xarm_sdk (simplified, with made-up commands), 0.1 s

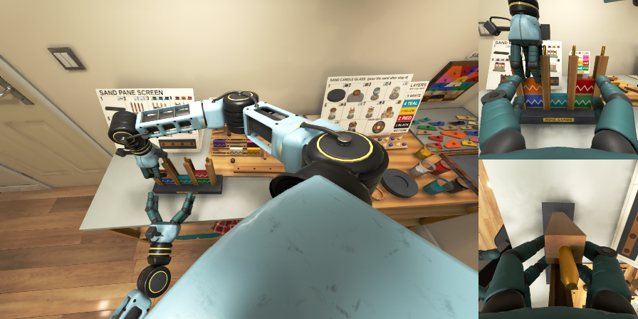R 527 -89 142, 2 -2 -100, 68 -73 3, 22, tips 19 -19 131, 19 19 131, -19 20 131, -19 -19 131. L 398 -53 149, 65 -75 9, -75 -66 0, 110, tips 19 63 131, 19 -63 131, -19 -63 131, -19 63 131. Base. Head -49 55. Camera 101 -54 660, 37 -43 -82, -75 -66 0
right.set_servo_cartesian([527.5, -88.8, 142.2, 178.4, -0.4, 42.9])
right.set_gripper_position(170)
right.move_thumb(18.6, -19.4, 130.7)
right.move_index(18.6, 19.1, 130.7)
right.move_middle(-18.6, 19.6, 130.7)
right.move_ring(-18.6, -19.5, 130.7)
left.set_servo_cartesian([398.5, -53.2, 149.0, -0.1, -85.1, 131.1])
left.set_gripper_position(836)
left.move_thumb(18.6, 63.1, 131.4)
left.move_index(18.6, -63.0, 131.0)
left.move_middle(-18.6, -63.2, 131.2)
left.move_ring(-18.6, 63.1, 130.9)
base.move(0.0, 0.0, 0.0)
head.move(-48.5, 55.3)

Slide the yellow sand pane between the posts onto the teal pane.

right.set_servo_cartesian([527.6, -88.4, 188.6, 178.4, -0.2, 42.9])
right.set_gripper_position(169)
right.move_thumb(18.6, -19.3, 130.8)
right.move_index(18.6, 19.0, 130.7)
right.move_middle(-18.6, 19.4, 130.7)
right.move_ring(-18.6, -19.6, 130.6)
left.set_servo_cartesian([398.3, -53.3, 149.1, -0.6, -85.1, 131.6])
left.set_gripper_position(834)
left.move_index(18.6, -63.1, 130.6)
left.move_middle(-18.6, -62.9, 130.6)
left.move_ring(-18.6, 62.8, 131.0)
base.move(0.0, 0.1, 0.0)
